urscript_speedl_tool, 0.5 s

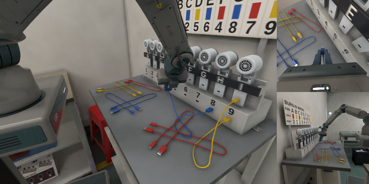R 116 289 574, -3 82 57, 100 0 5, 11. Camera 1173, -3 46 88, 100 7 0

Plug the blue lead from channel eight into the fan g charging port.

speedl(in_tool([-0.036, 0.095, -0.112, -0.79, 0.00, 1.14]), a=5)
rq_move(255)
